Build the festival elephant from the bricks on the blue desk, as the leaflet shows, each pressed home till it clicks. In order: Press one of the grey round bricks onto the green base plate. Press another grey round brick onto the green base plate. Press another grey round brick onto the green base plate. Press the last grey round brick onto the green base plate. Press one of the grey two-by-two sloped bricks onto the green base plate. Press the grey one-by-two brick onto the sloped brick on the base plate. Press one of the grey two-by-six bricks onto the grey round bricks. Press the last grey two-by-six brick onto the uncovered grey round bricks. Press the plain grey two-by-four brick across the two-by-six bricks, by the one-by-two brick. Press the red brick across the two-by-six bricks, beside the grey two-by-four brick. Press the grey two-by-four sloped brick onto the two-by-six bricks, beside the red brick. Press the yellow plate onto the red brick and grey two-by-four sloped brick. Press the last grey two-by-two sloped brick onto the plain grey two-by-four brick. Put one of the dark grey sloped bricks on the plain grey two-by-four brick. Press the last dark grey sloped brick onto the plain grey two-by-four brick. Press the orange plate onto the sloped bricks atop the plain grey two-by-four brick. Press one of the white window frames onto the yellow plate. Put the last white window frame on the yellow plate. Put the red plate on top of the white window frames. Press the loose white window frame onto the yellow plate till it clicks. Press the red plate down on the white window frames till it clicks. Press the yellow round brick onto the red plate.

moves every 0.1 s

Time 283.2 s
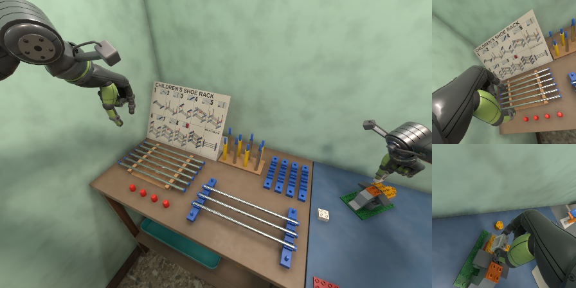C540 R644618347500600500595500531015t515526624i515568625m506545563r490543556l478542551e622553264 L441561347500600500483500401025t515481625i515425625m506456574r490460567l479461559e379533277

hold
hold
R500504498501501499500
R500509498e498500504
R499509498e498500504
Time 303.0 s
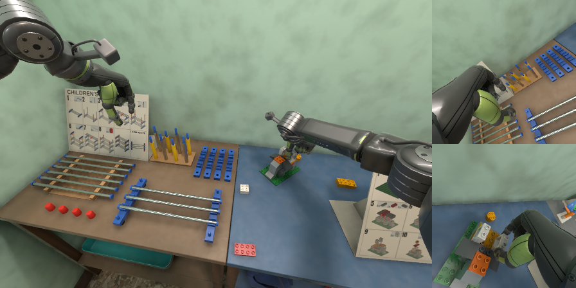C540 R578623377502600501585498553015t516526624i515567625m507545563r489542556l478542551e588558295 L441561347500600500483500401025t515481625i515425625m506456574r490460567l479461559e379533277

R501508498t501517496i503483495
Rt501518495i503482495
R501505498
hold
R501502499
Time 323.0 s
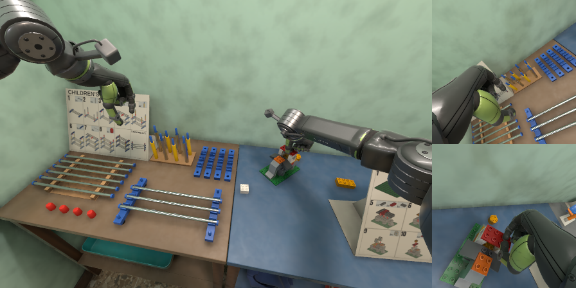C540 R577620380500600504583498555000t517538604i519555605m507544574r490540565l478540559e588556296 L441560347500600500483500401025t515481625i515425625m506456574r490460567l479461559e380533279

R500519498t501499503
R500516498t501499504i499503506
R501509498
R501497498t502499504i499504506
R501481498t502498504
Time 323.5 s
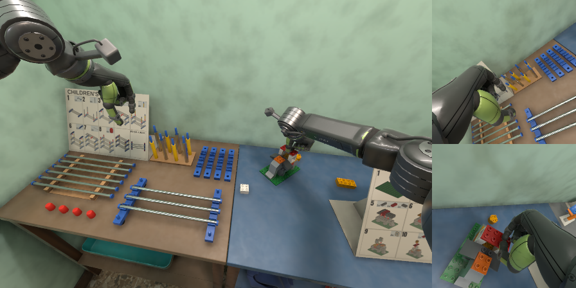C540 R576619379500600502583500555000t518538608i519556610m507544574r490540565l478540559e588555295 L441561347500600500483500401025t515481625i515425625m506456574r490460567l479461559e379533277

R501475499i499505504
R500482498t500500499i500500499
Rt499501498i500498497
Rt499501498
hold
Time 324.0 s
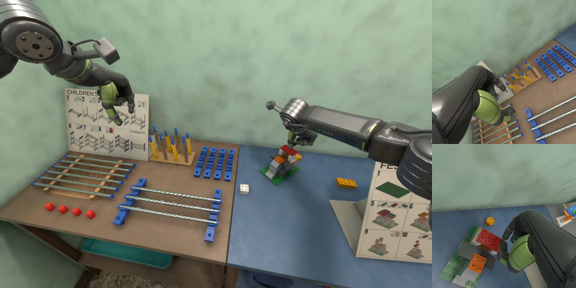C540 R576613378499600501583500555000t518538607i518557609m507544574r490540565l478540559e588552295 L441560347500600500483500401025t515481625i515425625m506456574r490460567l479461559e379533277

Ri500499499
hold
hold
hold
R502509498
R502518498
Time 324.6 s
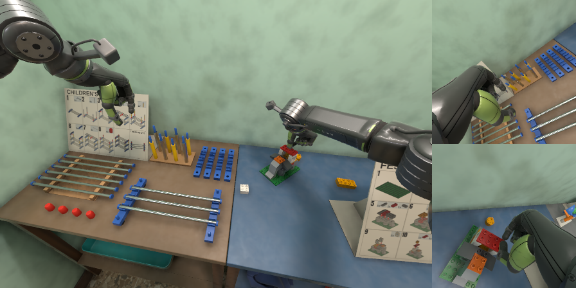C540 R576614378500600501583500555000t518538607i519556608m507544574r490540565l478540559e588553295 L441560347500600500483500401025t515481625i515425625m506456574r490460567l479461559e379533277

R501518499
R500510499
R500509499
R500512498
R500516498
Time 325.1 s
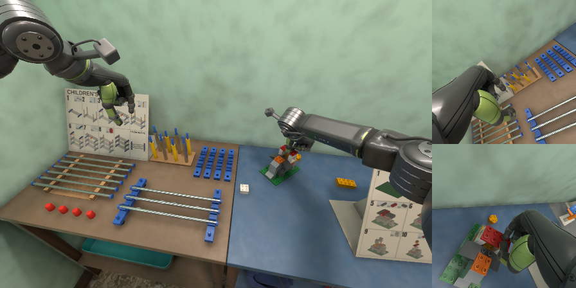C540 R577620379500600502583499555000t517538606i519556607m507544574r490540565l478540559e588556296 L441560347500600500483500401025t515481625i515425625m506456574r490460567l479461559e379533278

R501519498
R501521498i500501503
R501522498
R501522497
R501521497t501499503i498503505
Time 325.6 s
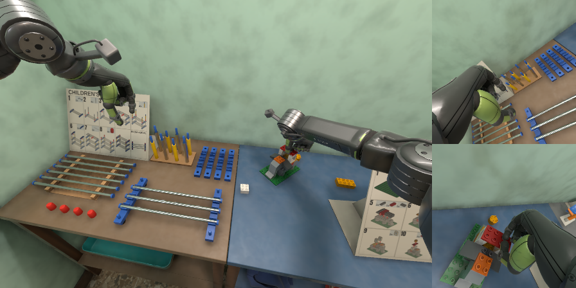C540 R577620380500600504583498555000t517538604i520554605m507544574r490540566l478540559e588557297 L441560348500600500483500401025t515481625i515425625m506456574r490460567l479461559e380533279

R501515498t501499504
R501505498i498504506
R501489497t502499505
R502476498t502498504i498505506
R501476498t501500500i499502501
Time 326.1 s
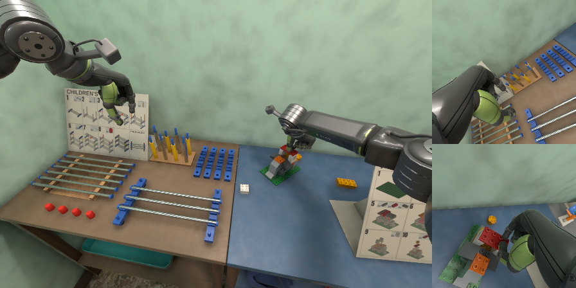C540 R576616379499600501583500555000t518537609i518558611m507544574r490540566l478540559e588553294 L441561347500600499483499401025t515481625i515425625m506456574r490460567l479461559e379532277

Rt500500498i501499498
Ri501498497
Rt499500499i500498498
R501501500
R501509500
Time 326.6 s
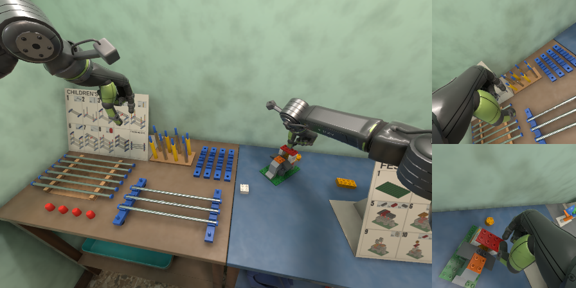C540 R576613378499600501583500555000t518538607i518556609m507544574r490540565l478540559e588552295 L441560347500600500483500401025t515481625i515425625m506456574r490460567l479461559e379533277

R501517499i500500499
R501517498
R501511498
R501509498
R500512498
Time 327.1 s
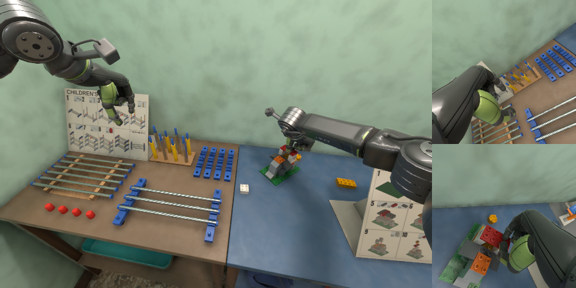C540 R576620379500600502583499555000t517538606i519556607m507544574r490540566l478540559e588555295 L441560347500600500483500401025t515481625i515425625m506456574r490460567l479461559e379533277

R500517498 L501499499
R500521498i500501502
R501523498
R501525498i499501504
Rt501499503i499502505
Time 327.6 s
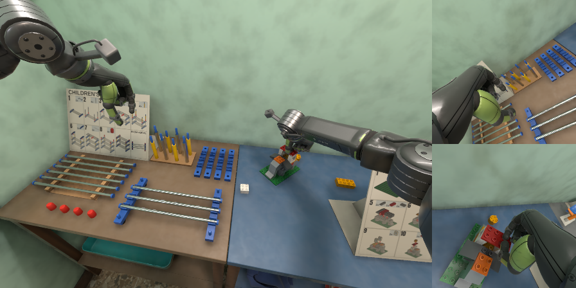C540 R577621381500600504583498555000t516538603i519554604m507544574r490540566l478540559e588557297 L441560347500600500483500401025t515481625i515425625m506456574r490460567l479461559e380533279

R501523498i499503506
R501516497t502499504i498504507
R501506498t502499505
R501490498t503499505i498505507
R501475498i498506506
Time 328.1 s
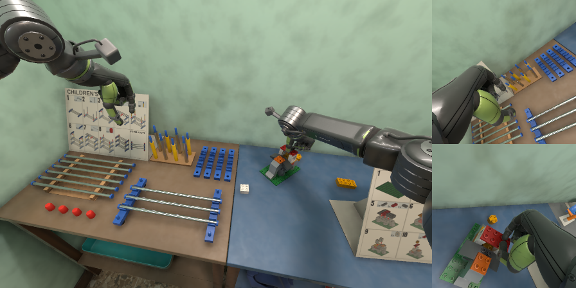C540 R577618379500600501583500555000t519537608i518557611m507544574r490540566l478540559e588555295 L441561347500600500483500401025t515481625i515425625m506456574r490460567l479461559e379533277

R501476498t500500501i499503502
R500487496t499500498i501499497
Ri501497496
R501498499t499500498
Ri500499499
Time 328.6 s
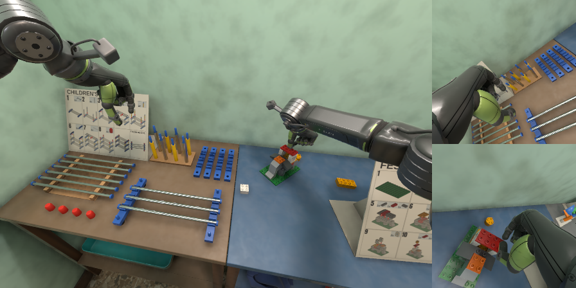C540 R576613378499600501583500555000t518537607i519556608m507544574r490540566l478540559e588552294 L441560347500600500483500401025t515481625i515425625m506456574r490460567l479461559e379533277

Rt500497504i499505506m499500504
Rt500484514i497520515m499505522
Rt500467518i502537517m498528543
Rt499458512i505538509m498549544
Rt499468503i505525501m500551526
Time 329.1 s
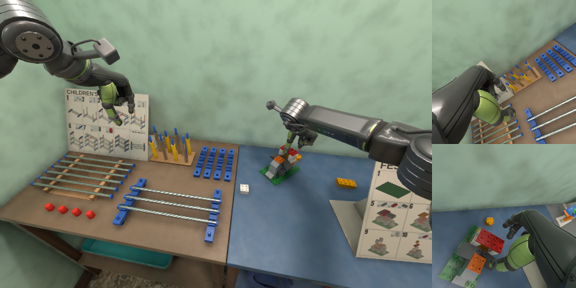C540 R576613378499600501583500555075t517499625i520598626m504580624r490540566l478540559e588552294 L441560347500600500483500401025t515481625i515425625m506456574r490460567l479461559e379533277

Rt498483498i504511498m503535507
Rt498493498i503505498m502518499
Ri502503499m501508499
hold
Rt500504501i500499500m500497500
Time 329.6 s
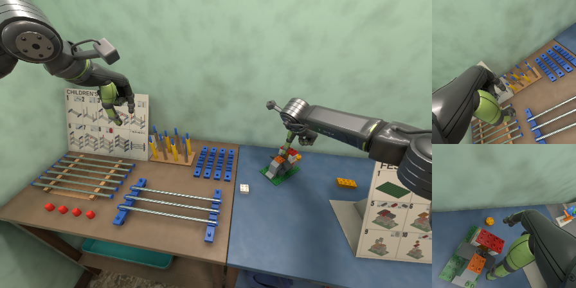C540 R576613378499600501583500555096t515488623i524604625m506606625r490540566l478540559e588552294 L441560347500600500483500401025t515481625i515425625m506456574r490460567l479461559e379533277

Rt500517501i500488500m500487500
Ri500489500
Rt500513500i500492499m500488500
Rt500513500i500491499m500488500
Rt500513500i500488500m500488500
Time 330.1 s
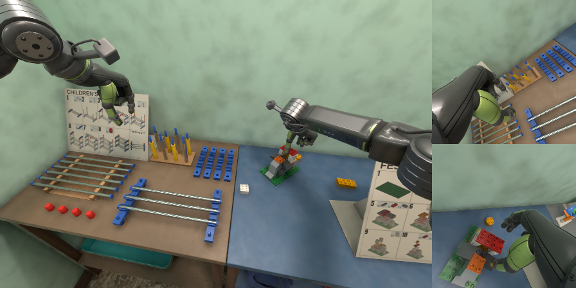C540 R576613378499600501583500555061t515510624i523587625m506586625r490540566l478540559e588552294 L441560347500600500483500401025t515481625i515425625m506456574r490460567l479461559e379533277

Rt500507500i500488500m500488500
Rt500504500i500495500m500495500
Rt500502500i500496500m500495500
Rt500504500m500499500
Rt500499500i500499500
Rt500504500i500498500m500498500
Rt499500500i500499500m501499500
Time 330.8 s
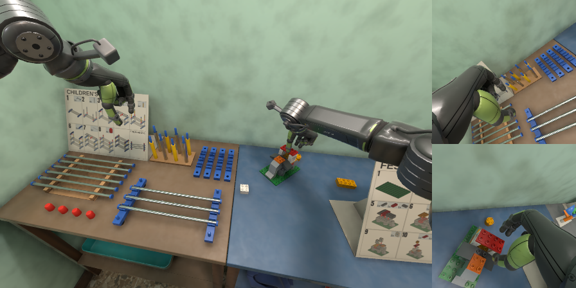C540 R576613378499600501583500555043t515518624i523576625m506576625r490540566l478540559e588552294 L441560347500600500483500401025t515481625i515425625m506456574r490460567l479461559e379533277

R502501497499500499500
R504504494497500498500t500499500
R504507494
R503509496
R502512498
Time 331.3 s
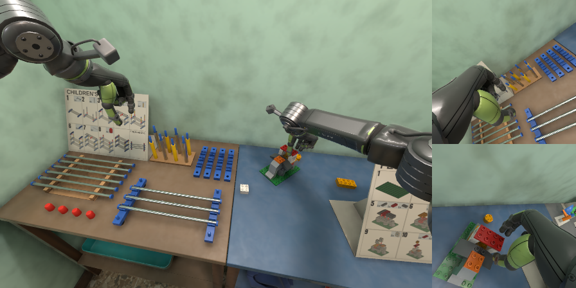C540 R578617377501600498583500555043t515518624i523576625m507576625r490540566l478540559e588553294 L441560347500600500483500401025t515481625i515425625m506456574r490460567l479461559e379533277

R501515499
R500513499
R500510499
R501506498
R501503498
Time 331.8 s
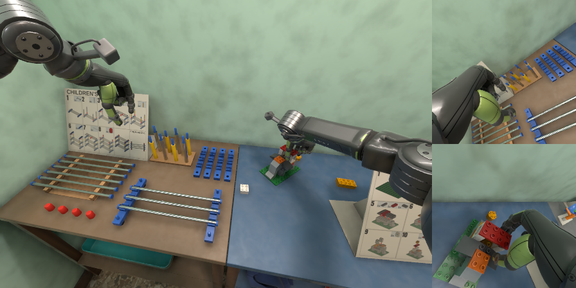C540 R578623377501600498583500555043t515518624i523576625m507576625r490540566l478540559e588556295 L441560347500600500483500401025t515481625i515425625m506456574r490460567l479461559e379533277

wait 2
Rt500502500i500498500m500498500
Rt500504500i500495500m500495500
Rt501510498i500495499m499496499r500500499
Rt500504500i500495500m500495500r500500501
Rt500503500i500496500m500496500
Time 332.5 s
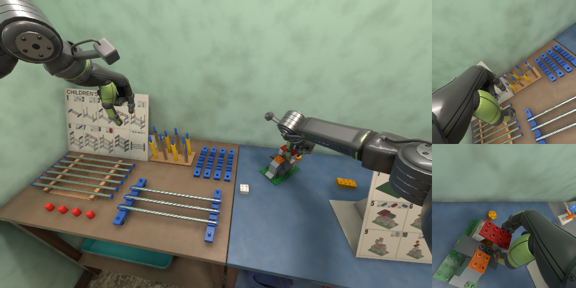C540 R578623377501600498583500555031t516525623i523571625m506571625r490540565l478540559e588557295 L441560347500600500483500401025t515481625i515425625m506456574r490460567l479461559e379533277

Rt499501501m500496501
Rt500503500i500501500m500501500
Rt500508498i500496499m500497498r500500499
Rt502518495i499490498m499491497r500500497l501500498
Rt502525491i499486496m499486495
R501499499t502523493m499488496r500500497l501500497
R501500499m500488496r500500497
R501502498t502522493i498488497l500500498
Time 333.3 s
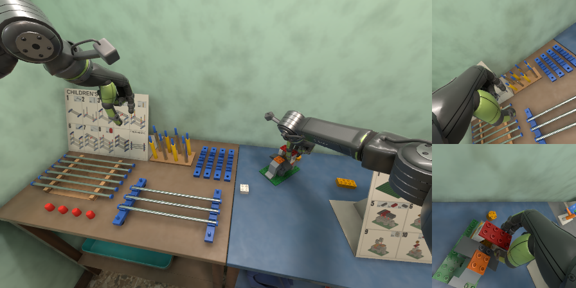C540 R578623377501600498583500555026t515527624i524567625m506568625r491540562l479540556e588557295 L441560347500600500483500401025t515481625i515425625m506456574r490460567l479461559e379533277

R501503498502500501500t502521494i498489498m500490497r499500497l500500498
R501504497503500502500t502520494i498490498l500500498
R502505497502500502500t502518495m500491498r500500497l500501498
R502506497501500502500t502517495i499491497r500501497l500501498
R501507497t501516496i499492498m500492498l500501498
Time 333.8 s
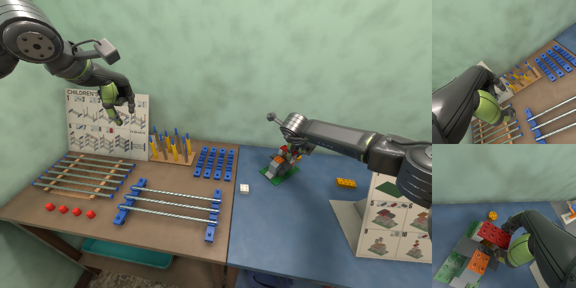C540 R578623377499600503583499555026t515526624i523568625m506568625r490541558l478541552e590557294 L441560347500600500483500401025t515481625i515425625m506456574r490460567l479461559e379533277

R501506498500500501500t501515496
R501504498t501516496r500501499l500501499
R500502498499500499500
R500501499r500501499
R500502499499500500500
hold
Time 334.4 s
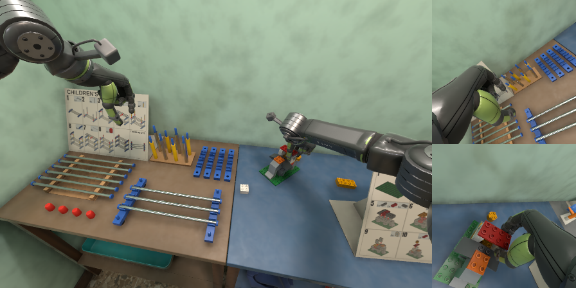C540 R578623377500600502583499555026t515526624i523568625m506568625r490542556l478542551e590557294 L441560347500600500483500401025t515481625i515425625m506456574r490460567l479461559e379533277

hold
Rt501514496i499493498m500493497r500501499
Rt501506499i500497499m500497499
Rt500499500i500501500m500501500r500499500
Rt500498500i500503500m500503500r500499500
Rt500496500i500505500m500504500
R501500498t500494500i500505500m500506500r500500503l500499501
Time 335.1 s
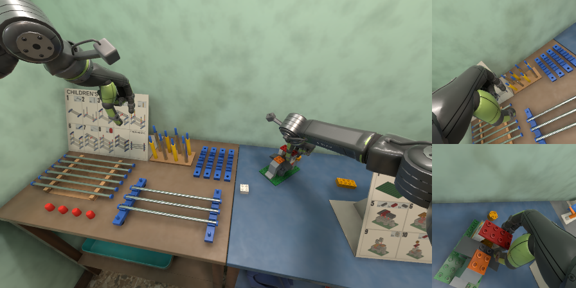C540 R578624377499600502583500555034t515523624i523572625m506571625r490542556l478542551e590557294 L441560347500600500483500401025t515481625i515425625m506456574r490460567l479461559e379533277

Rt500496500m500504500r500499503l500499503
Rr500499507l500499503
Rl501499506
R501493499r500500503l501499505
R501484499r500500502
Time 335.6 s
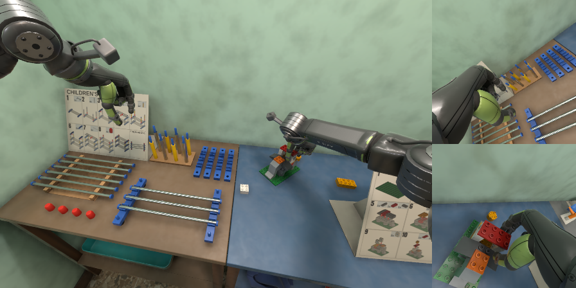C540 R578622376499600502583500555040t515520624i523574625m506575625r490541563l479540558e590556294 L441560347500600500483500401025t515481625i515425625m506456574r490460567l479461559e379533277

R501475499r500500502
R501471499l500500501
R504478503r500500502
R509491508499500500500
R512500511
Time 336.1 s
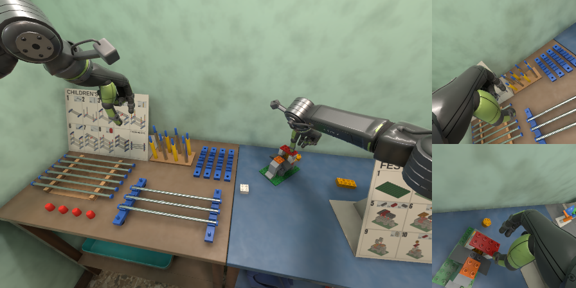C540 R580613379499600501583500555040t515520624i523574625m506575625r490540566l479540559e590552294 L441560347500600500483500401025t515481625i515425625m506456574r490460567l479461559e379533277

R512502511499500499500
R508501507
hold
hold
hold
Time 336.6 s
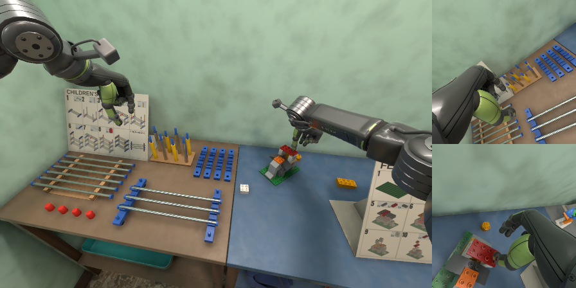C540 R583613381500600500583500555040t515520624i523574625m506575625r490540566l479540559e587553295 L441560347500600500483500401025t515481625i515425625m506456574r490460567l479461559e379533277

R496500506
R491502513
R492505510
R498507503
R501508498
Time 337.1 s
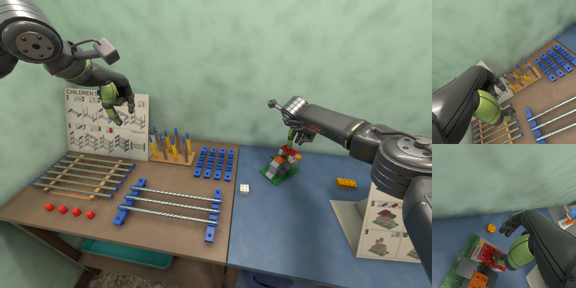C540 R580616385500600500583500555040t515520624i523574625m506575625r490540566l479540559e581556297 L441561347500600500483500401025t515481625i515425625m506456574r490460567l479461559e379533277

R502509498
R501509498
R500512498t500499500
R501514498t500499501
R501514498
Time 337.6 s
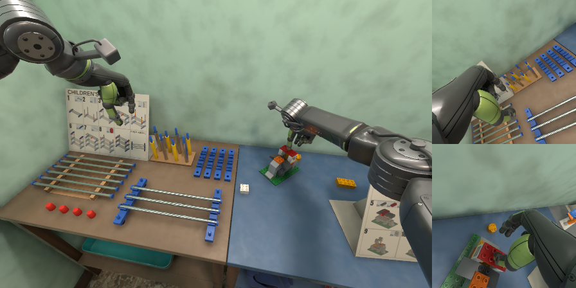C540 R581617387499600501583500555040t514520624i523574625m506575625r490540566l479540559e581557299 L441560347500600500483500401025t515481625i515425625m506456574r490460567l479461559e380533278

R501515498
R501514498t501498501
R501508498
R501502498t502498501
R500494499
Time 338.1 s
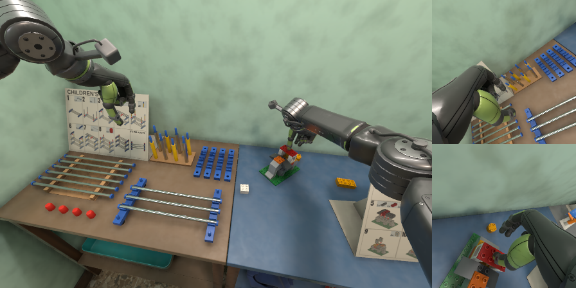C540 R580617386499600500583501555040t515519624i523574625m506575625r490540566l479540559e580557298 L441561347500600500483500401025t515481625i515425625m506456574r490460567l479461559e379533277

R500487498t501498501
R500487498
hold
Rt499501499
hold
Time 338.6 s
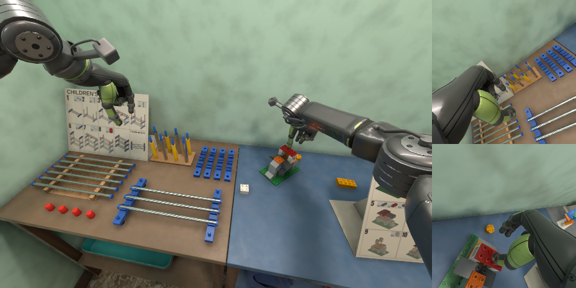C540 R580613385500600500583500555041t515518625i523574625m506575625r490540566l479540559e581555298 L441560347500600500483500401025t515481625i515425625m506456574r490460567l479461559e379533277

R501498498t499498499i500503500m500503500
R501490495t500497500
R501482490500499500500i500503500
R501484476500497500500
R502492460500496500500
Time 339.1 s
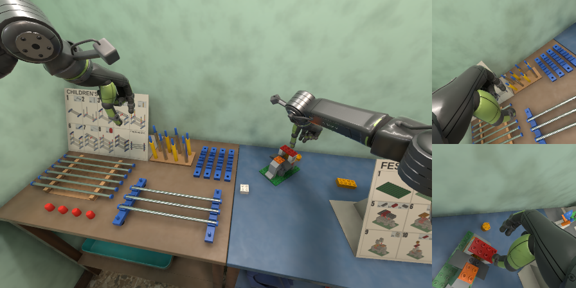C540 R580608378501600500582499558047t515516624i523578625m506578625r490540566l479540559e588550294 L441560347500600500483500401025t515481625i515425625m506456574r490460567l479461559e379533277

R504500450500495501500
R503505446500494501500
R502508445499494501500
R502508445499494501500
R502509444499494500500
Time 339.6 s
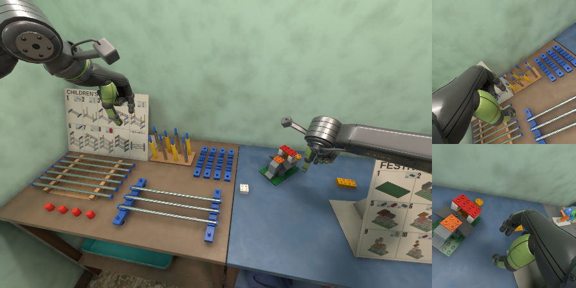C540 R581612351500600501575499566047t515516624i523578625m506578625r490540566l479540559e610547278 L441560347500600500483500401025t515481625i515425625m506456574r490460567l479461559e379533277

R502509445499494500500
R502509446499494501500
R502508449499495501500
R501506458499496500500
R501505467499496500500
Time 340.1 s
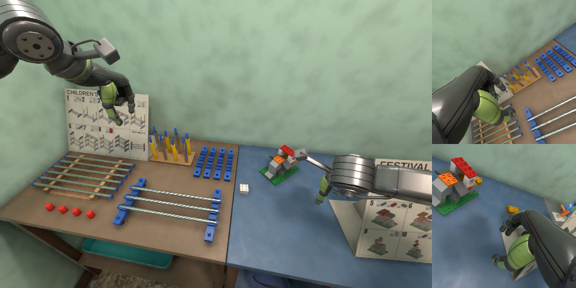C540 R581616326500600501569499573047t515516624i523578625m506578625r490540566l479540559e622549263 L441560347500600500483500401025t515481625i515425625m506456574r490460567l479461559e379533277

R501503481
hold
hold
hold
hold
R500499499 B500500501
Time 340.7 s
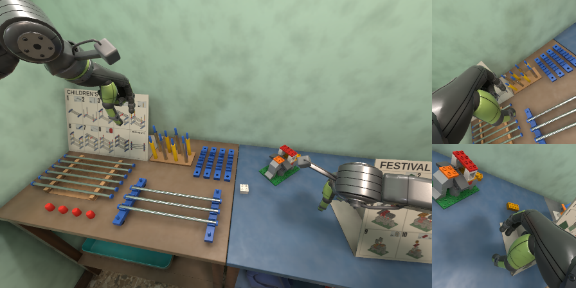C540 R582617323500600500568500574047t515516624i523578625m506578625r490540566l479540559e624550259 L441560347500600500483500401025t515481625i515425625m506456574r490460567l479461559e379533277

B501503508
B503509521
B505517535
B507523548
B508528560
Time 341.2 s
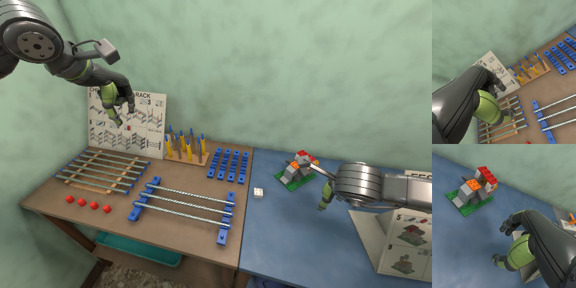C540 R581617323500600500568500574047t515516624i523578625m506578625r490540566l479540559e623550260 L440560347499600500483500401025t515481625i515425625m506456574r490460567l479461559e377533278

B509531568
B509533572
B509533573
B509532571
B509530566
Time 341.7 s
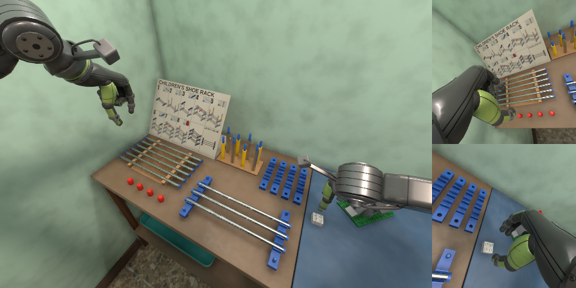C540 R582617323500600500568500574047t515516624i523578625m506578625r490540566l479540559e625550259 L441560347500600500483500401025t515481625i515425625m506456574r490460567l479461559e379533277

B508527558
B506522547
B504515534
B503508519
hold
